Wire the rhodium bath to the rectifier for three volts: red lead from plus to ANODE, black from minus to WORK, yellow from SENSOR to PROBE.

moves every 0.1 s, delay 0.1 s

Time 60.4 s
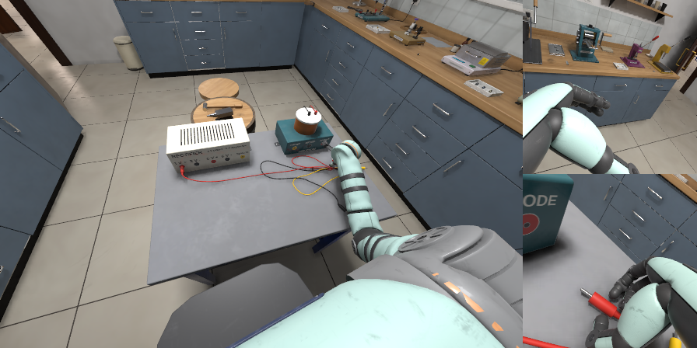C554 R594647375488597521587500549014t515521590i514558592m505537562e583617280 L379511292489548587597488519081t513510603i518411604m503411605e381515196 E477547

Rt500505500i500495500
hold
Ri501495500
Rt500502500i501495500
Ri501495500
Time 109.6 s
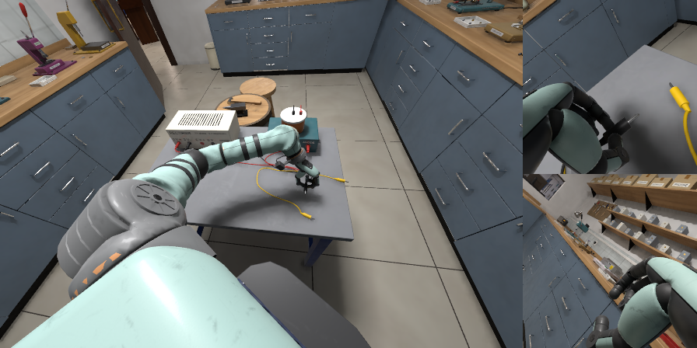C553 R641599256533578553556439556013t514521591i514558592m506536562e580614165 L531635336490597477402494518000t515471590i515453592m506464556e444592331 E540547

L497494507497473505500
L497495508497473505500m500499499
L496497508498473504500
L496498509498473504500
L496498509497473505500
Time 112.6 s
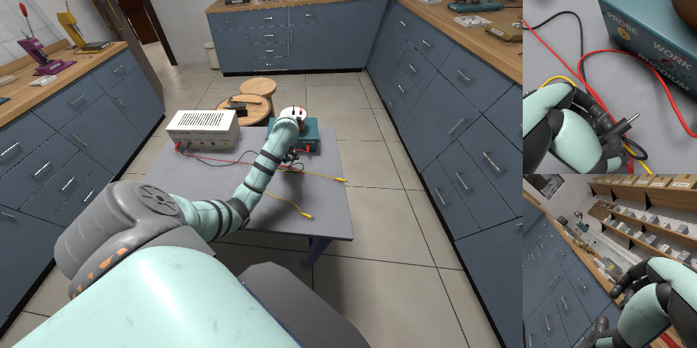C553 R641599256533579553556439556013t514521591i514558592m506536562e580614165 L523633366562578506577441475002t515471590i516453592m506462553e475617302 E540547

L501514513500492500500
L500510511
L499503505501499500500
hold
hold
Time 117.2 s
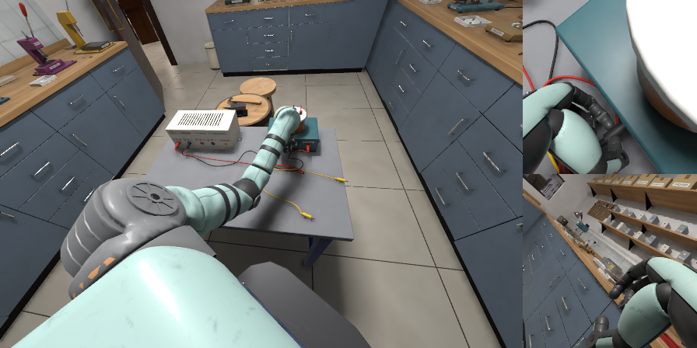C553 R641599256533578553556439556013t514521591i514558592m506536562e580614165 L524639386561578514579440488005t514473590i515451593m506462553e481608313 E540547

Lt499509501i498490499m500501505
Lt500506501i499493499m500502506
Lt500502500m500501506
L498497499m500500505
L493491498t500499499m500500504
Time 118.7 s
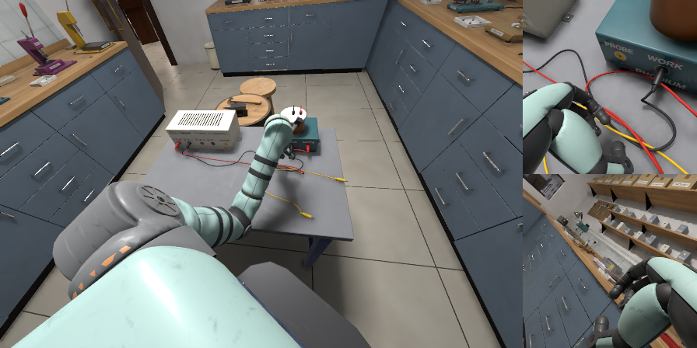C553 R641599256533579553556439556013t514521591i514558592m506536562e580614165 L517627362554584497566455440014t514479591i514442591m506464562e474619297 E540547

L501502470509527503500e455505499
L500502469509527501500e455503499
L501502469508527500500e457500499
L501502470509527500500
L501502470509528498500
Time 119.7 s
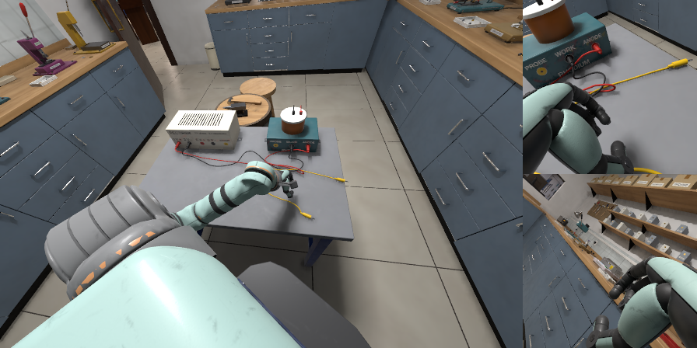C553 R641599256533578553556439556013t514521591i514558592m506536562e580614165 L519631329543588481479489403014t514479591i514442591m506464562e430617294 E540547

L503510471508524495500
L504515479505516497500
L505518489
L504512495500502499500
hold
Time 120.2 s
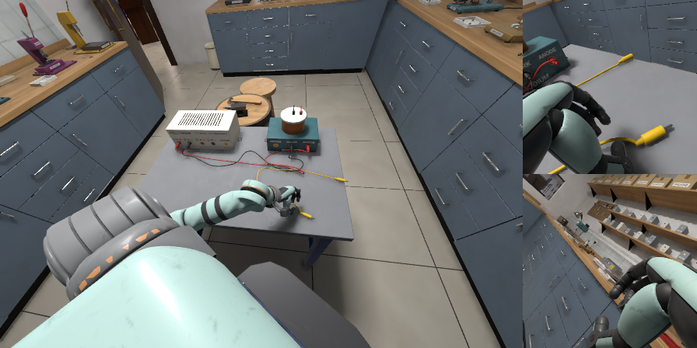C553 R641599256533579553556439556013t514521591i514558592m506536562e581614165 L521638318541588478452500412014t514479591i514442591m506464562e421614291 E540547

hold
hold
L503501497502500503500
L508504494504500507500
L513508491506500512500
L515510488508500514500
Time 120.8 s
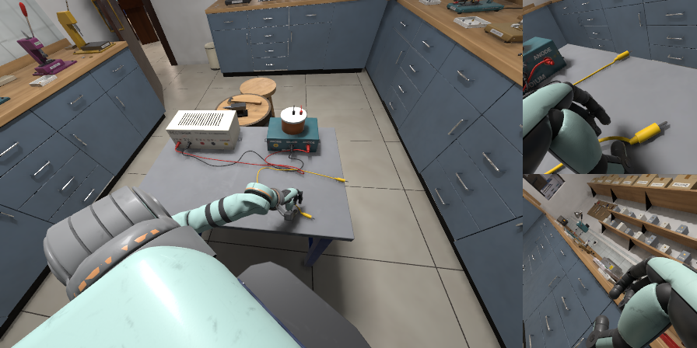C553 R641599256533579553556439556013t514521591i514558592m506536562e581615165 L523640317537591480451500413014t514479591i514442591m506464562e424616290 E540547

L513510490506500511500e526511497
L508510494503500506500e515505499
L503509497e506502499
L500507498e501500500
L499504499500500500500
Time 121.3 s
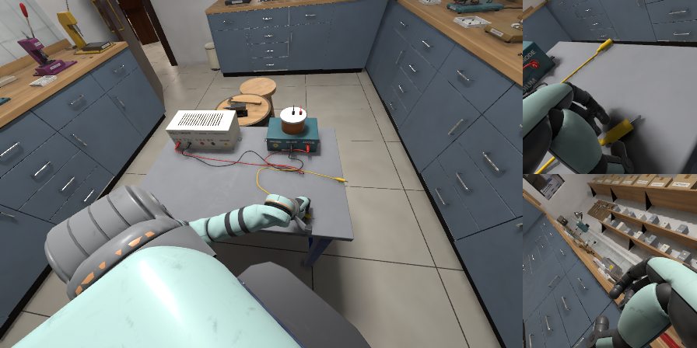C553 R641600256533579553556439556013t514521591i514558592m506536562e580615165 L528646313521597488451500413014t514479591i514442591m506464562e435621289 E540547

L499500500
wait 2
Lt500498500i500503500
Lt501496500i501505500
hold
Lt500497500i500505500
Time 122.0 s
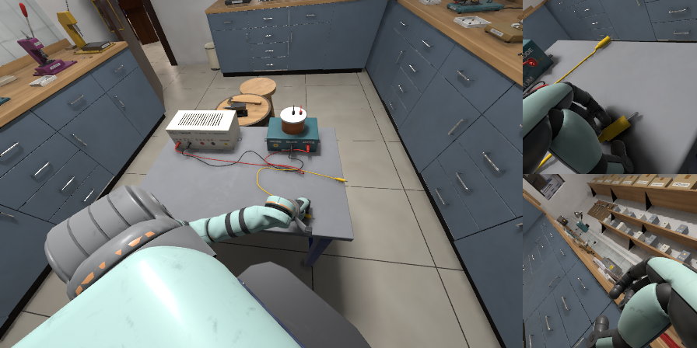C553 R641599256533578553556439556013t514521591i514558592m506536562e580614165 L528648313521597488451500413011t514478591i514444591m506464562e435621289 E540547

Lt500498500i500505500
Lt500498500
Lt500498500i501505500
Lt500497500i501505500
Li501505500
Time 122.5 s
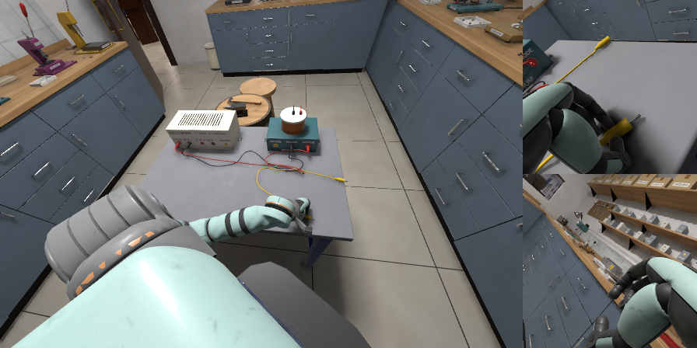C553 R641599256533578553556439556013t514521591i514558592m506536562e580614165 L528648313521597488451500413004t515474591i515451592m506464562e435621289 E540547

Lt500498498i500503498
Lt501490494i502509493m500500498
Lt502483489i503515488m500500497
L499498500t502482489i503516488
L499491500t502481489i502518488m500500497
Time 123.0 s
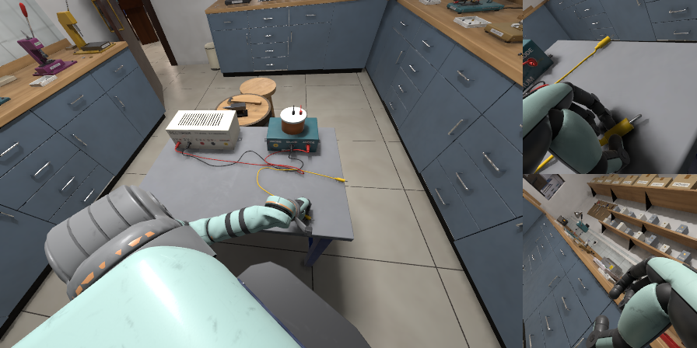C553 R641599256533579553556439556013t514521591i514558592m506536562e580614165 L528648313521597488451500413002t515472590i517453591m506464561e435621289 E540547

L499482500500499500500m500500497
L498471501498494501500
L495464504496487502500i504518487m500500497
L482472513494481502500
L468484523492476501500e512506479
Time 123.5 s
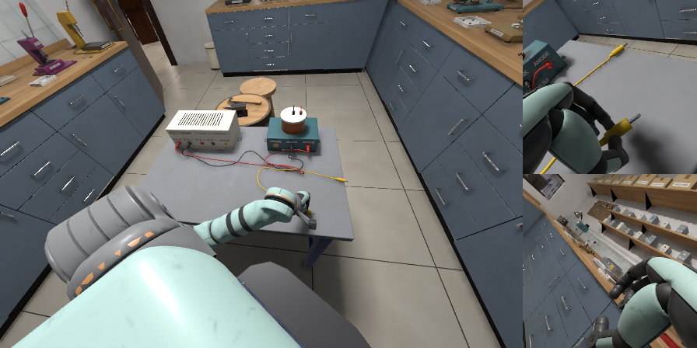C553 R641599256533578553556439556013t514521591i514558592m506536562e581614165 L527636314521597487460496408001t515472590i516453592m506464556e442624284 E540547

L460492530491473501500m500500498e506503483
L457498533491472501500e500501493
L456500533491472500500e495499504
L456500533491472500500m500499499e497500505
L456500533491472500500e499499507
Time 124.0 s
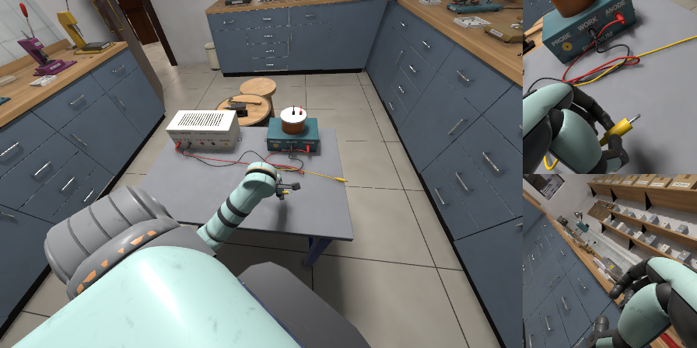C553 R641600256533579553556439556013t514521591i514558592m506536562e580615165 L507632330529594482507479402000t515472590i515453592m506464554e443625279 E540547

L456500533492472499500e499498509
L456500533493472498500e504499507
L456499532493472496500e502498511
L456500532493472495500e495496516
L456500532493472495500e498496517
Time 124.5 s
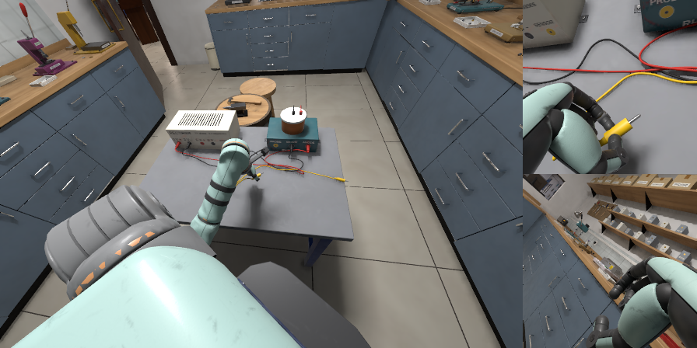C553 R641599256533578553556439556013t514521591i514558592m506536562e580614165 L484632348542589486552463423001t515472590i515453592m506463553e443624283 E540547

L456499532494473494500
L457499531495473493500
L457500531495472493500
L457500531496472494500
L462504531496475494500
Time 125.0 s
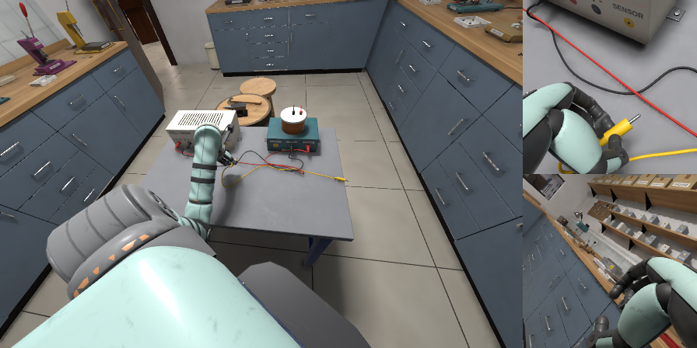C553 R641599256533578553556439556013t514521591i514558592m506536562e581614165 L461633366558582501576447463001t515472590i515453592m506463553e444622293 E540547

L469508531497479495500
L482512525498487498500e496492516
L493514517500495500500e497495508
L499509509
hold
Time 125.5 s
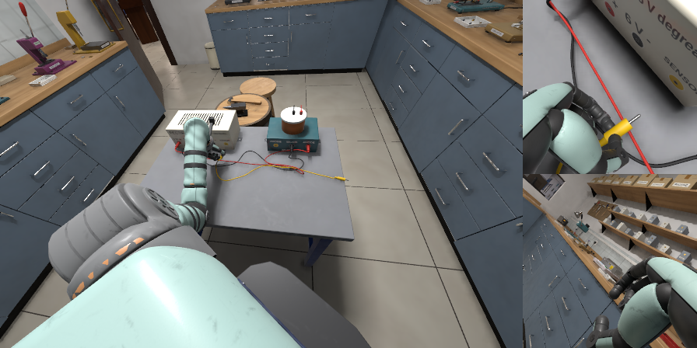C553 R641599256533579553556439556013t514521591i514558592m506536562e581614165 L448639380562578514579439490001t515472590i515453592m506463553e442617302 E540547

hold
hold
L500498508502500500500
L500498515503500499500
L500498517503499499500
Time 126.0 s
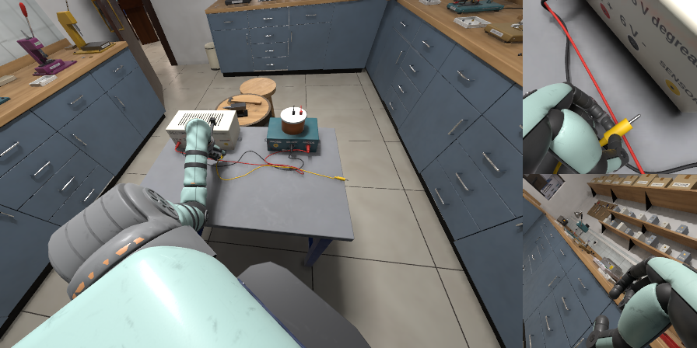C553 R641599256533578553556439556013t514521591i514558592m506536562e581615165 L448639383561578516579440489001t515472590i515453592m506463553e441617303 E540547

L500498516502499500500
L501498514
L501497511t503482489i504518485
L501498508
L501498507500499500500
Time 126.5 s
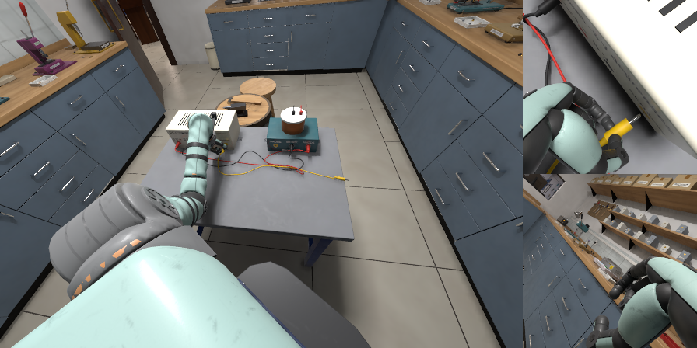C553 R641599256533579553556439556013t514521591i514558592m506536562e581614165 L449639391561577518579440489001t515472590i516453592m506463553e440613309 E540547

L501498506499498500500
L502497507499498500500
L502498508499498500500
L501498508499498500500
L501498509
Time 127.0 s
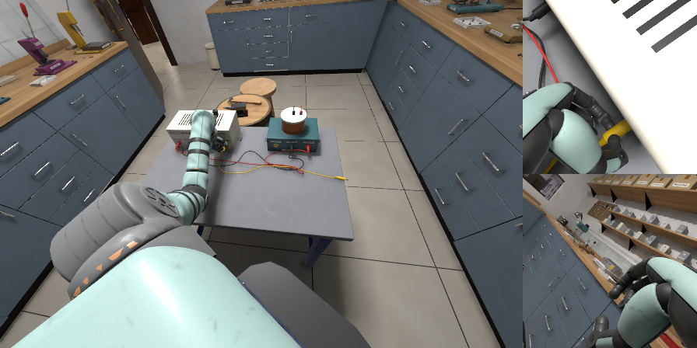C553 R641599256533578553556439556013t514521591i514558592m506536562e581615165 L449639395561577518579439492001t514471590i516453592m506463553e442611313 E540547

L502498510
Lt504482489i504518487
L501498506
hold
hold
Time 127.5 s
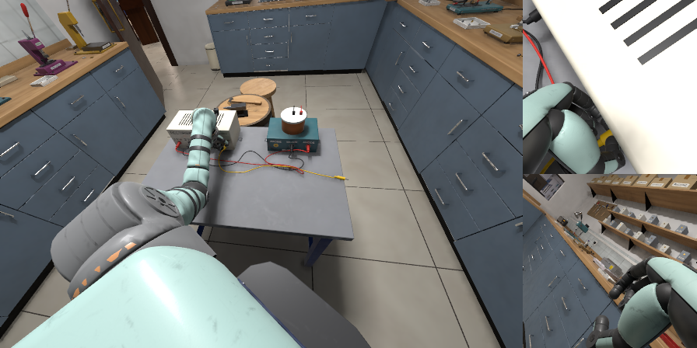C553 R641599257533578553556439556013t514521591i514558592m506536562e581615166 L450639398560578518579440493001t511471590i515453592m506463553e442609316 E540547

L501498502501501500500
L500498500502502500500
L500499498502503500500
L500499496502503499500
L500499497501502499500
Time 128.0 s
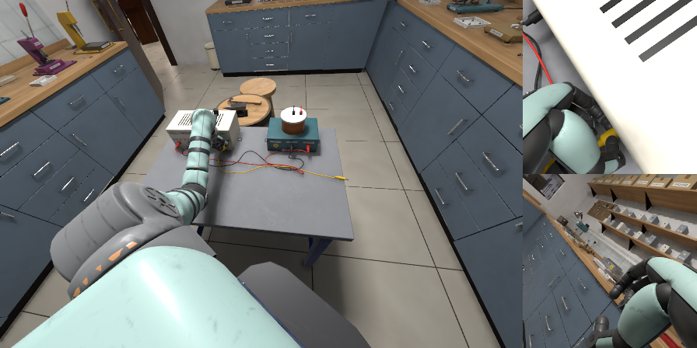C553 R641600256533579553556439556013t514521591i514558592m506536562e581615165 L449639397561577519580440490001t512471590i515453592m506463553e441610313 E540547

L500498498
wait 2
Lt501490495i502510494
Lt499500500i500501500
Lt500501500i500499500
Lt500502500i499499500
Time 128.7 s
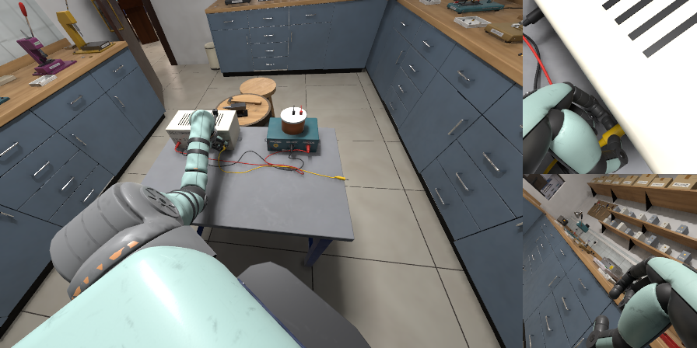C553 R641599256533579553556439556013t514521591i514558592m506536562e581614165 L449639396561577518579440488002t514472590i516453593m506463553e441611312 E540547

Lt500502500i499498500
Lt500503500i499498500
Lt500509500i499490499m500501503
Lt500507500i499489498m500500505
Lt500503500i499493499m500500505
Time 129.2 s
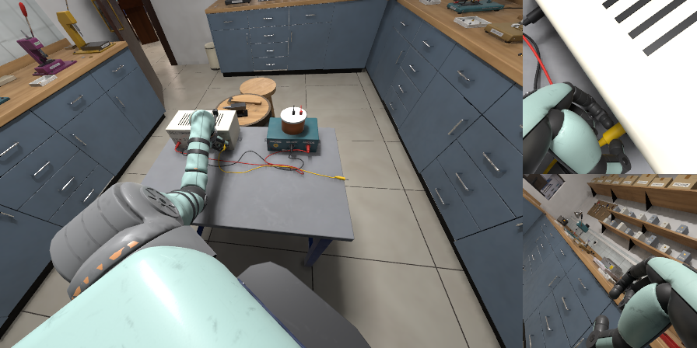C553 R641599256533579553556439556013t514521591i514558592m506536562e580614165 L449639396561577518579440488012t513478590i514446592m506463554e441611312 E540547

Lt501499500m500500505
L496495498i500501500m499500505
L491488497
L487481492
L486474484m500500501
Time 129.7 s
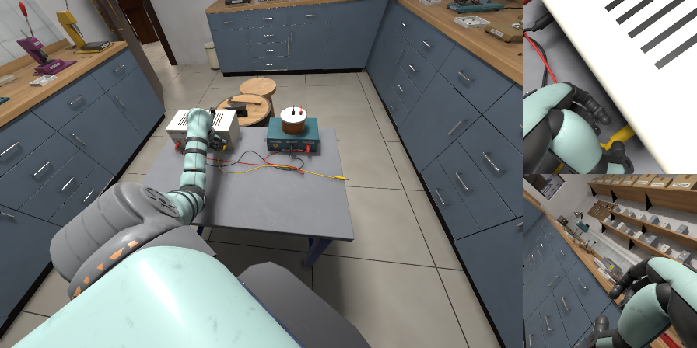C553 R641599256533579553556439556013t514521591i514558592m506536562e580614165 L447636395561577518579440488014t514479590i514442592m505463562e440611312 E540547

L497474479501504501500
L517480477503511503500e505509488
L534489478505517505500e507511486
L545496482505520505500e509510487
L549500485505521505500
